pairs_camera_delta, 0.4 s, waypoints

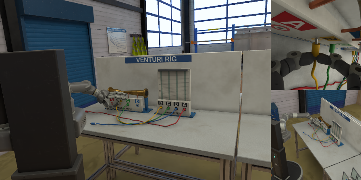R -139 117 1596, 84 50 22, 55 -73 -41, 3, tips 0 -16 159, 30 100 174, 0 11 161, -30 94 176. Base. Camera 479, -6 -98 -20

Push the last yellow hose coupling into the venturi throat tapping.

position x=-2 y=+1 z=-5 rotation rx=+0.0 ry=+0.1 rz=+0.0 grip=-3 thumb thumb_x=+0 thumb_y=+19 thumb_z=-13 index index_x=+0 index_y=-5 index_z=+2 middle middle_x=+0 middle_y=-29 middle_z=-22 ring ring_x=+0 ring_y=+0 ring_z=+0 | base forward=+0 left=+0 turn_left=+0.0
